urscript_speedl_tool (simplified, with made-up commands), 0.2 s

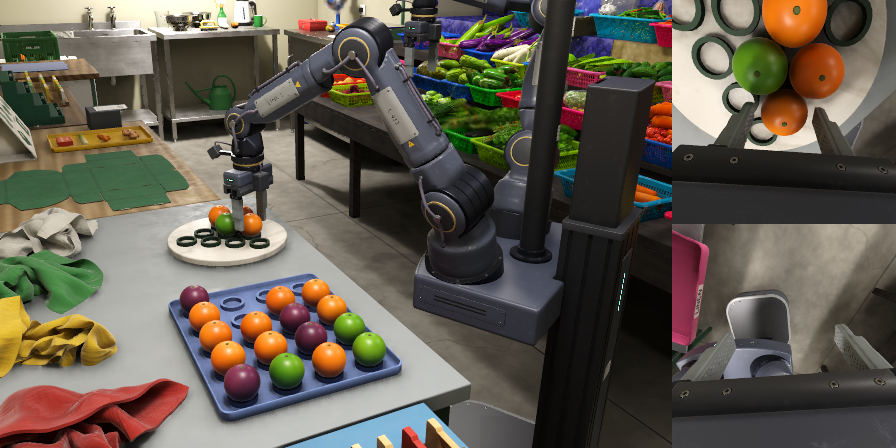R 220 257 1729, 0 100 0, 58 0 81, 110. L -186 529 1353, 0 100 0, 55 0 83, 64. Base. Camera 586, 0 37 93, 100 0 0

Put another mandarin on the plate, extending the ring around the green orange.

right: speedl(in_tool([0.000, 0.000, 0.000, 0.00, 0.00, 0.00]), a=5)
right: rq_move(0)
left: speedl(in_tool([-0.022, -0.019, -0.150, 0.00, 0.00, -0.06]), a=5)
left: rq_move(107)
set_base([0.000, 0.000, 0.00])
